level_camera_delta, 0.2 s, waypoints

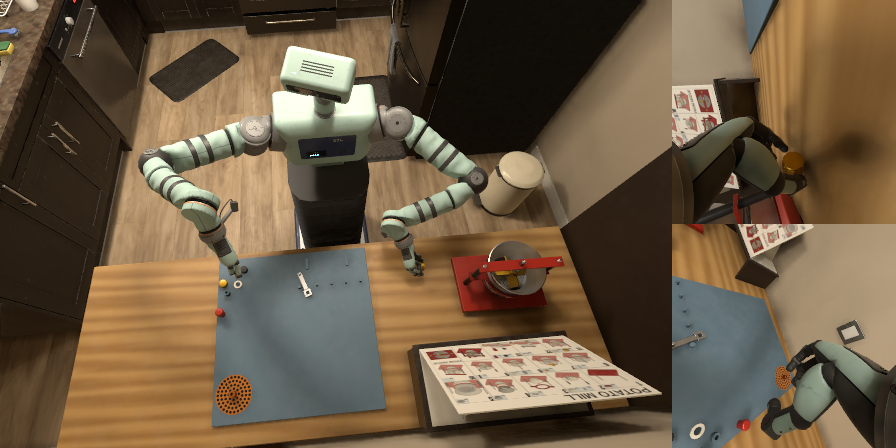R -291 920 311, -14 99 -4, 51 3 -86, 28, tips 13 12 90, 13 67 92, 5 36 62. L 283 1189 395, 70 71 -6, 9 0 100, 23, tips 13 -15 104, 13 -64 105, 5 -36 62. Base. Camera 1207, -1 90 43, 100 1 0

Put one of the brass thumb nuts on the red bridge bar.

R501500500500501500501t499499501i500500500m500500500 L499500503500500502501t500501500i500501500m500500500 B500500500
